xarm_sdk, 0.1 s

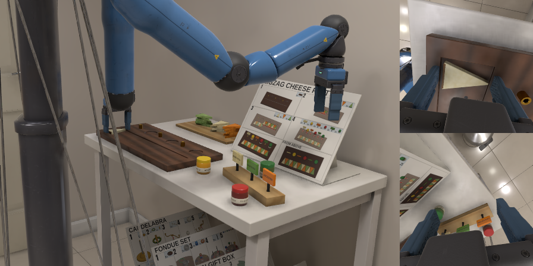R 648 -50 241, 0 0 -100, 0 -100 0, 94. L 50 587 34, -1 0 -100, 87 49 -1, 85. Base. Camera 131 -1271 520, 13 96 -26, 99 -13 2
right.set_servo_cartesian([648.2, -49.8, 241.3, -180.0, 0.0, 0.0])
right.set_gripper_position(850)
left.set_servo_cartesian([50.4, 587.5, 34.4, -179.7, -0.2, 119.6])
left.set_gripper_position(769)
base.move(0.0, 0.0, 0.0)

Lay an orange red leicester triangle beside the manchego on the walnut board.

left.set_servo_cartesian([50.6, 587.5, 37.1, -179.7, -0.2, 119.6])
base.move(0.1, -0.1, 0.0)
